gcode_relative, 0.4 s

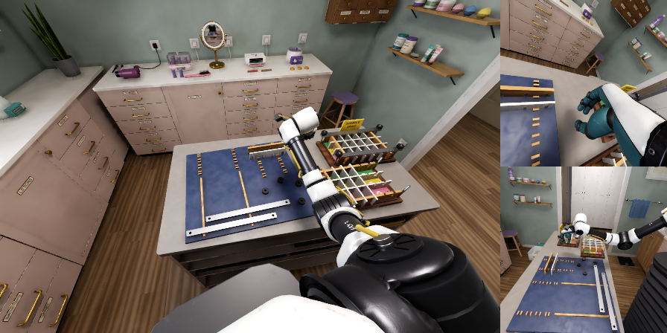R 533 -512 132, 2 -3 -100, 64 -76 4, 18, tips 15 30 124, 23 63 125, 7 63 125, -10 40 66, -21 39 60. Base. Head -26 48. Camera 64 -40 674, 60 -29 -75, -44 -90 0

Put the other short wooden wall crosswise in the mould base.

G91 G1 X71.9 Y54.8 Z0.2 A-0.4 B-0.1 C20.6 S18.0
